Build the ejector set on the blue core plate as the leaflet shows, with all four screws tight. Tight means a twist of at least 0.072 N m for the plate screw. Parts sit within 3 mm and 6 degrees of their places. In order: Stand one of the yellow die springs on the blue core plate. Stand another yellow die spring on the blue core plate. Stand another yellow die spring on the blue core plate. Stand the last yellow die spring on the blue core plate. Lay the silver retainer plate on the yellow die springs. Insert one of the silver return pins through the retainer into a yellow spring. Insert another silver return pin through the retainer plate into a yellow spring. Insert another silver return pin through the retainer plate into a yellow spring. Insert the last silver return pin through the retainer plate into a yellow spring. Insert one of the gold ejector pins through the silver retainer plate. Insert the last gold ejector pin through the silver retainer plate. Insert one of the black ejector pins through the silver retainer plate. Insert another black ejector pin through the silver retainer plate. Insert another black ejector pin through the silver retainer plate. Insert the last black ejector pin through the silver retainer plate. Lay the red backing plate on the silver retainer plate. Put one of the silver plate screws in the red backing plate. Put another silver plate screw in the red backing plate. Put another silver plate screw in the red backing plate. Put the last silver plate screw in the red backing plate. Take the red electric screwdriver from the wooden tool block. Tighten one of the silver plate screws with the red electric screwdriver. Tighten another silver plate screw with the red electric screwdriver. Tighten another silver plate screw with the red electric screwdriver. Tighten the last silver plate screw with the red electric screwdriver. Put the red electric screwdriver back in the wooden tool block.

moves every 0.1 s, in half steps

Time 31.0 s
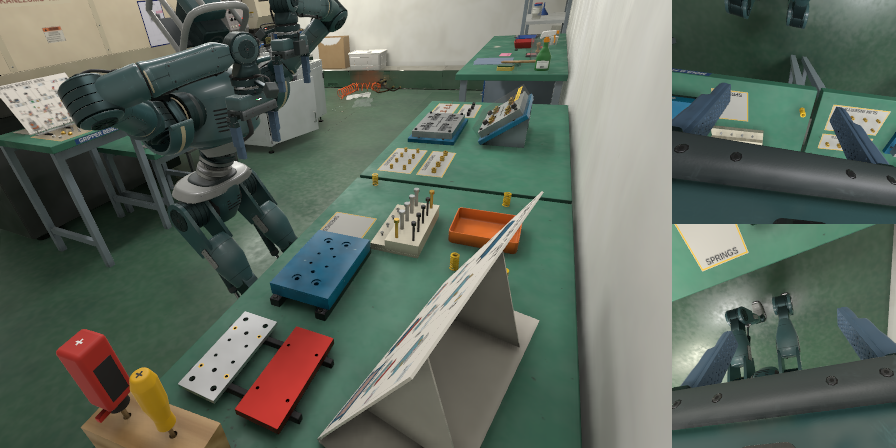C531 R452577467501600500447500415110e388534430 L469557542499600500552500585110e498516610

hold
B505499506
B517497520
B532496538
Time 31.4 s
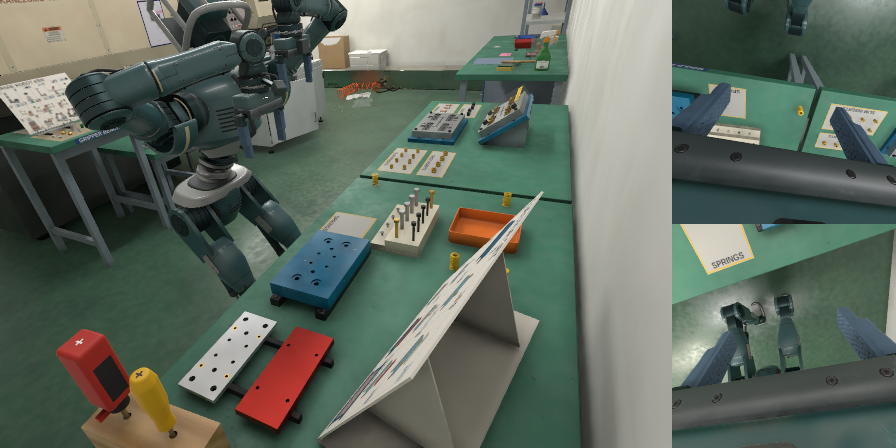C531 R459577466501600500451500413110e394534427 L472557542500600500549500587110e499516611

B544495551
B548494556
B545494552
B535495541
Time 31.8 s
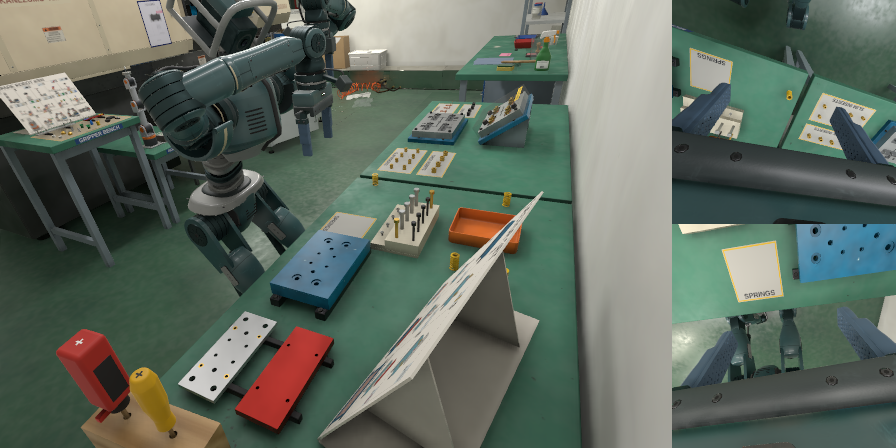C531 R490577465500600500465500406110e431534416 L491558541499600500534500594110e505516614

B520497524
hold
hold
hold
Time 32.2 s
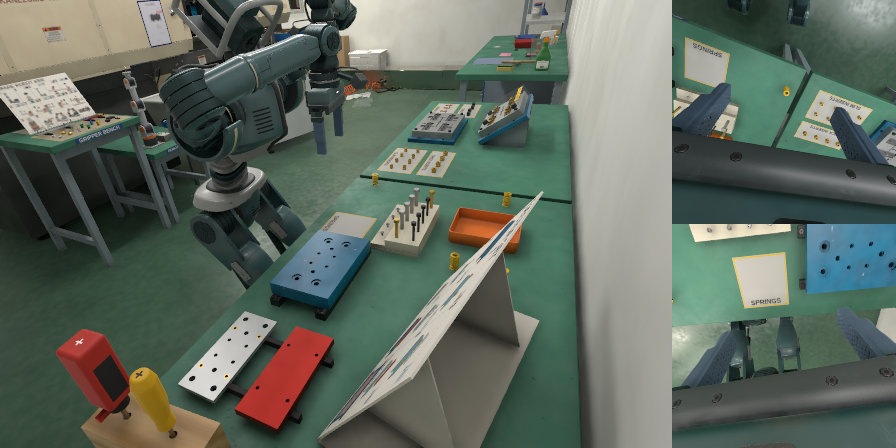C531 R494577465500600500468500405110e441534414 L493557542499600500531500595110e506516615

hold
hold
hold
hold
R503488506
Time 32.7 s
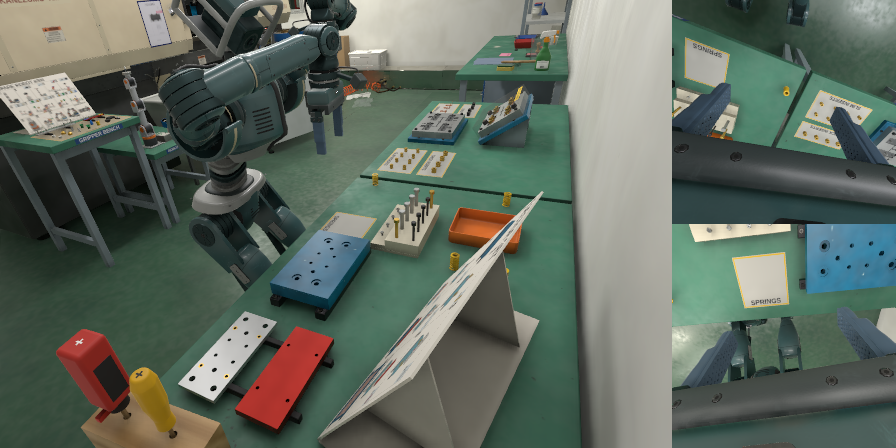C531 R494577465501600500468500405110e440534415 L493557542499600500531500595110e506516615

R506480516
R514498536
R525524556500500500460
R531542572500500500460
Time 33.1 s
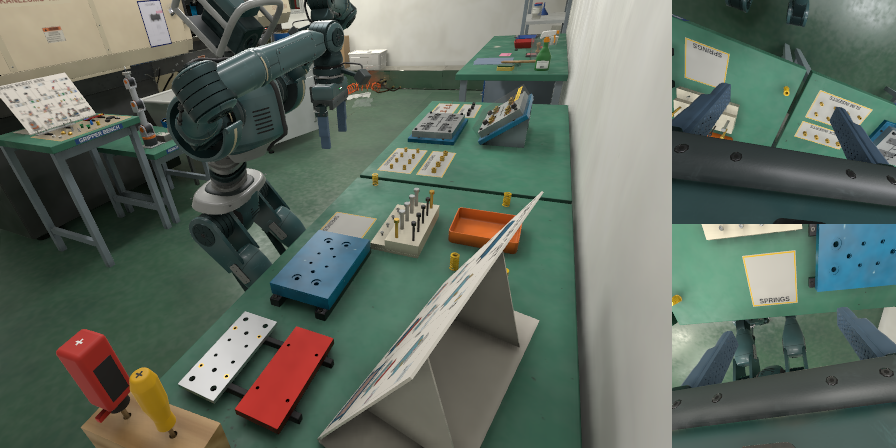C531 R498577473501600500468500405105e447532418 L493557542500600500531500595110e506516615

R534550581500500500460e568494544
R535554582500500500460e569496551
R536554583500500500460e570502555
R536554583500500500460e569508559
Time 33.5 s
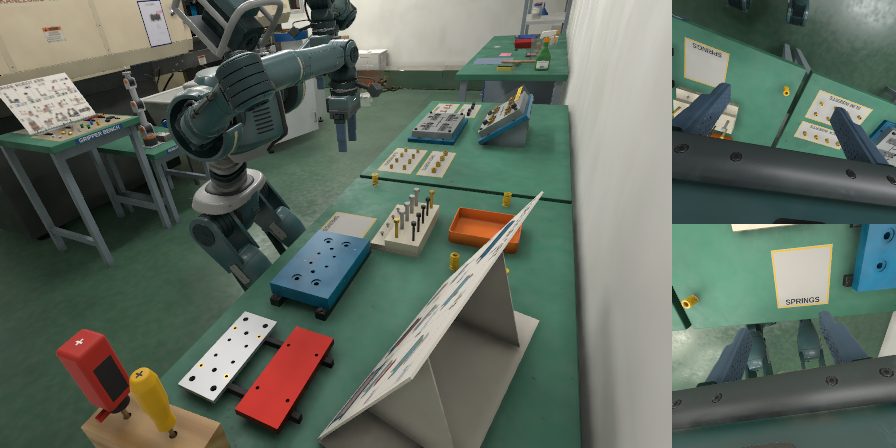C531 R505589491500600500468500405069e463531430 L493557542499600500531500595110e506516615

R536554583
R536554583
R536552583
R537552581
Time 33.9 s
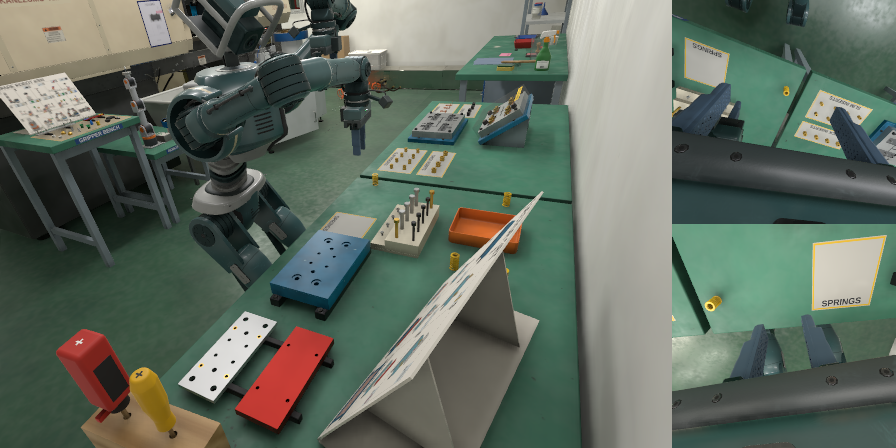C531 R513600510500600500468499405038e477535445 L493557542499600500531500595110e506516615

R536554583
R536554583e542526581
R535552582
R537550581
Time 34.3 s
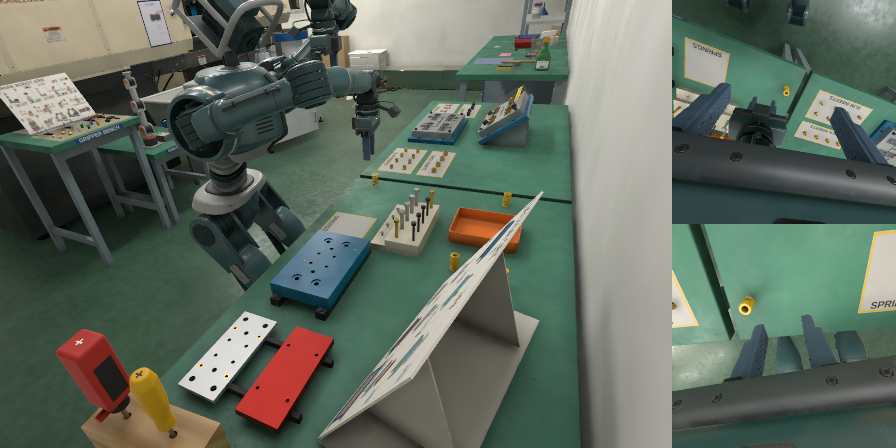C531 R520612529499600500468500405038e487542464 L493557542500600500531500595110e506516615

R534552572
R525552553501502499500
R514548530
R508536512
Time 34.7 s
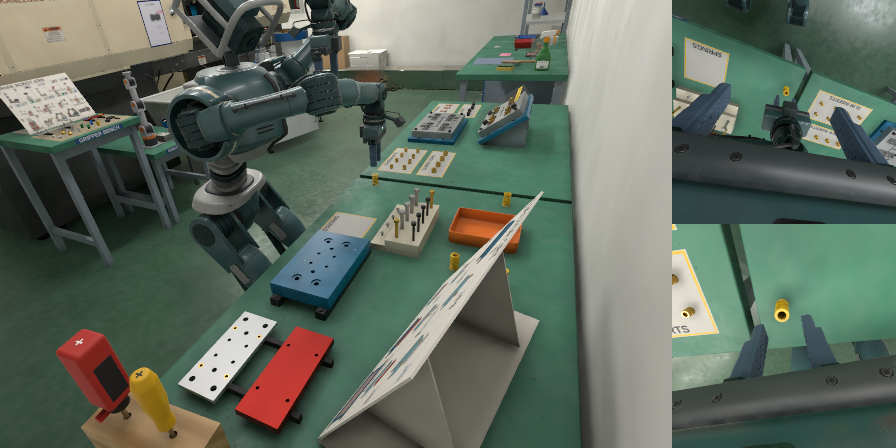C531 R525624541500600500467500405038e491551477 L493557542499600500531500595110e506516615

R503524503
R501512499
hold
hold
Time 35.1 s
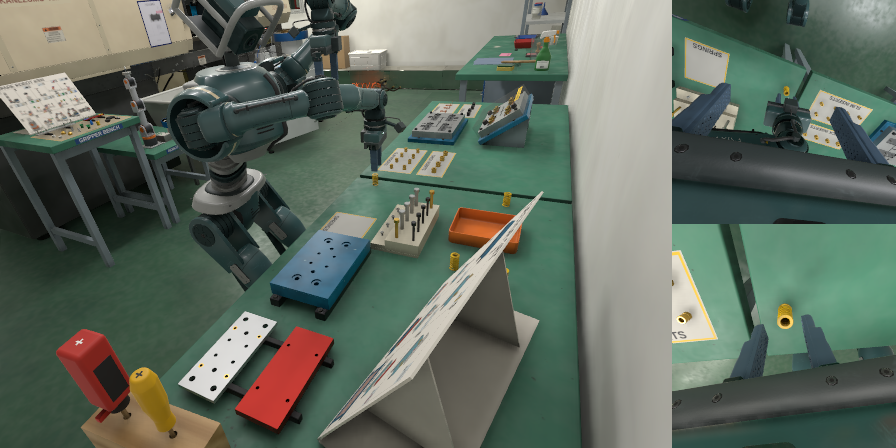C531 R526627541500600500468500405038e491552477 L493557542499600500531500595110e506516615

hold
R497512500
R493526501
R494534503
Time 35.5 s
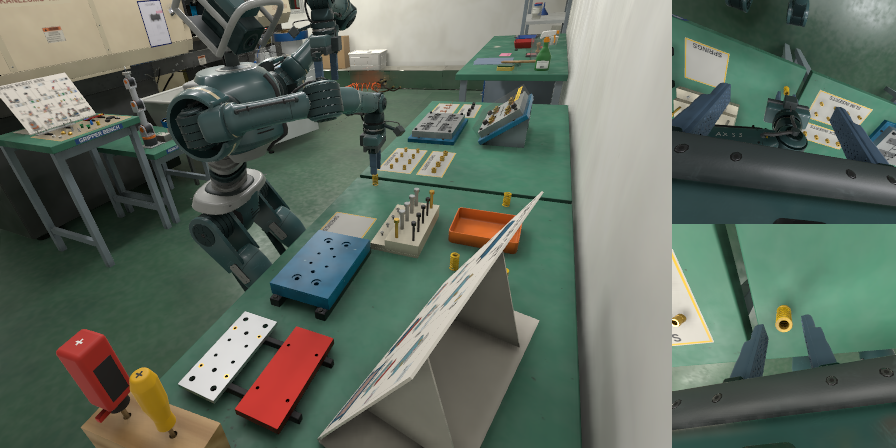C531 R525631541500600500467500405038e491554477 L493557542499600500531500595110e506516615

R497534503
R500530500
R500526500
R500514500
